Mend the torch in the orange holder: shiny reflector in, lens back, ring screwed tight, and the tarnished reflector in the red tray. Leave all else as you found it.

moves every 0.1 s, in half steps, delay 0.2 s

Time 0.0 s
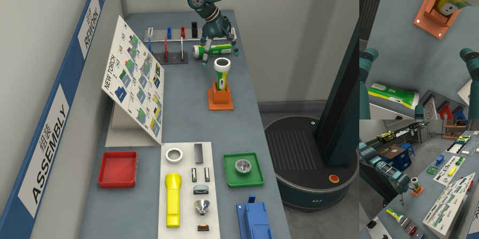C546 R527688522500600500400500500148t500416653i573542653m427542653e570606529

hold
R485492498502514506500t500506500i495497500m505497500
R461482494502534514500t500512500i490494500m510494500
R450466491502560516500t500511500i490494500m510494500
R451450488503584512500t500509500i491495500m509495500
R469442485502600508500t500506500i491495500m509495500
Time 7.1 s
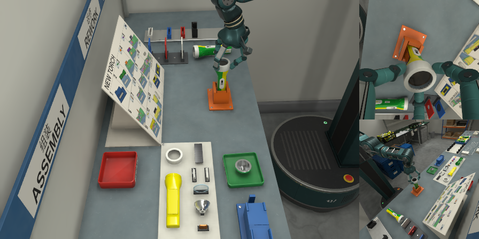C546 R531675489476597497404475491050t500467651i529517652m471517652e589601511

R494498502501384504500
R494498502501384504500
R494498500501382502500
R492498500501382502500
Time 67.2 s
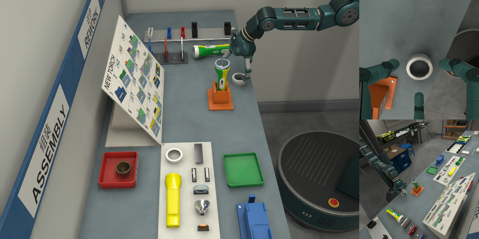C546 R552706516500600500597500477078t500453653i541524652m459524652e635643516

hold
R500512500t500505500i496498500m504498500
R500526500
R500532500t500505500i496498500m504498500
R500530500t500506500i496498500m504498500
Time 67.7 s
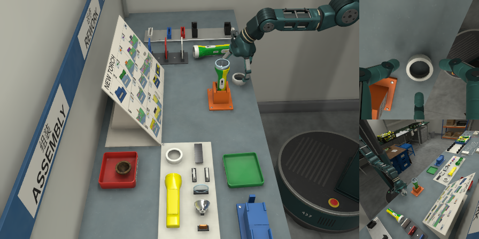C546 R552708516500600500597500477074t500455653i540523652m460523652e635643516

R500522500t500506500i496498500m504498500
R500514500t500506500i496498500m504497500
R500506500t500506500i496498500m504497500
Rt500506500i496498500m504497500
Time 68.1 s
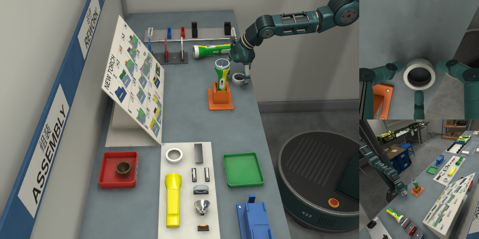C546 R552713516500600500597500477063t500462653i535520652m465520653e634642516

Rt500506500i496498500m504497500
Rt500506500i496498500m504497500
Rt500502499i498499499m502499499
R502498501t500505498i494496498m506496498
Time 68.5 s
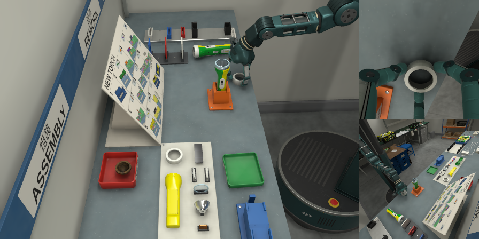C546 R552714516500600500597500477053t500469653i532518653m469518653e634642516

R501484502t500508497i489494497m511494497
R500466500t500510496i488493496m512493496
R499438498t500509497
R499418498
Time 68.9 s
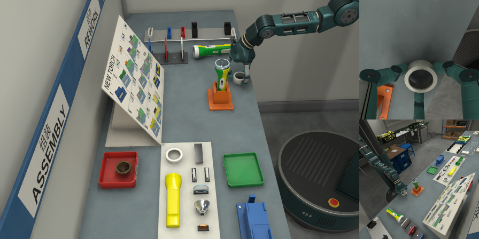C546 R552710517500600500597500477051t500470652i531518652m470517652e635643516

R497404497
R497398495500498500500
R492394492
R488398487499496498500
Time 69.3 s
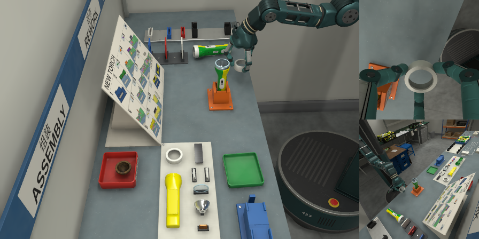C546 R552691516499600500597501478050t500470652i531518652m470517652e635643516

R484404479501494498500
R478412473502492499500
R472434466500490500500
R466460459499488498500
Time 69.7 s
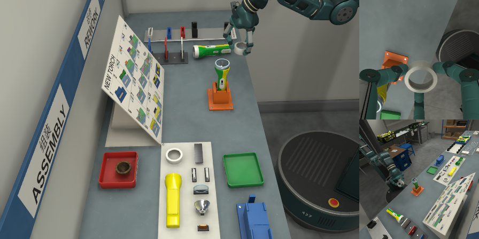C546 R549670512499600501598501482050t500470652i531518652m470517652e627639514

R458482449499486498500
R451494439500484500500
R445500432500482500500
R447500433498480501500
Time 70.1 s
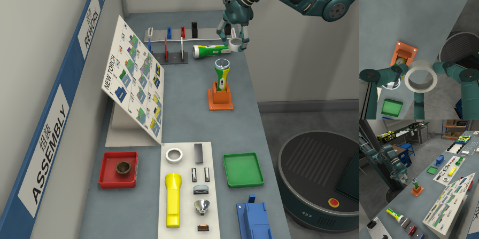C546 R540665501500600500600500492050t500470652i531518652m470517652e618633509

R459500447499484502500
R472500466501490502500
R488500485
R495498495
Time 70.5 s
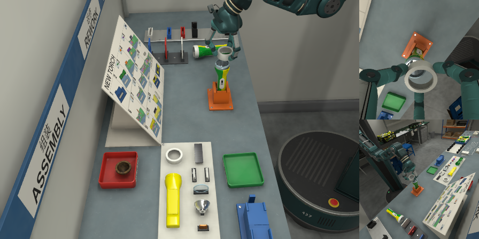C546 R531665490500600501600500503050t500470652i531518652m470517652e610627504

R500500500498500501500
hold
hold
R500508500
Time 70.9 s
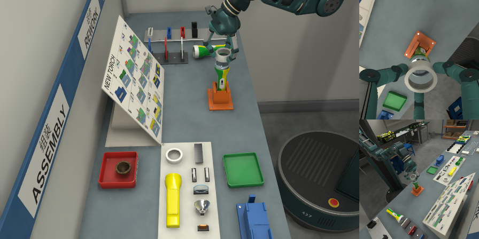C546 R531665489500600500600500503050t500470652i531518652m470517652e610626504

R500514500
R498518501
R498520499
R498520501
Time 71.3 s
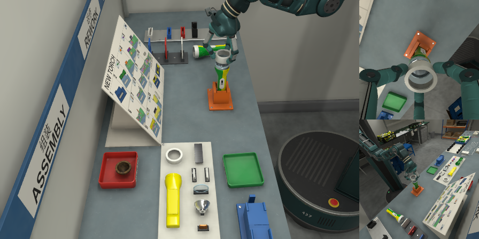C546 R530667489500600500600500503050t500470652i531518652m470517652e610627504

R500520500
R500518500
R500516500
R500512500
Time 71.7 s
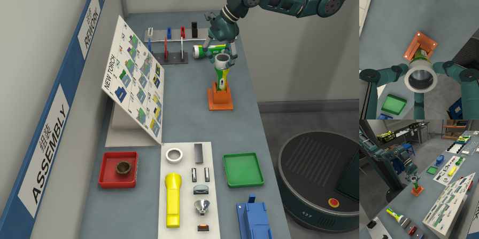C546 R530672489500600500600500503050t500470652i531518652m470517652e611627505

R500510500
R500506500
R500502500500506500500
R501502502500532500500
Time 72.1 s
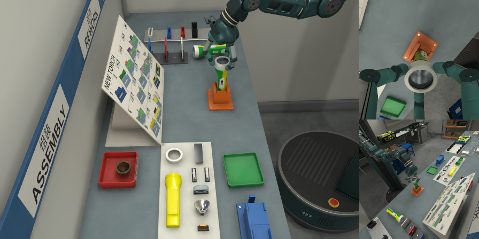C546 R530674489500600500600500503050t500470652i531518652m470517652e611628505

R501502502500564500500
R501504502500592500500
R501504502500610500500
R501504502500618500500
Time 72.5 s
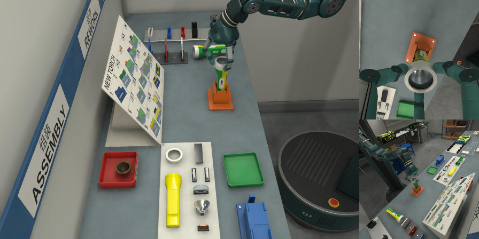C546 R530674489500600499593500463050t500470652i531518652m470517652e609625501

R501504502499616498500
R501502502501602498500
R501502502502582499500
R501502502500548500500
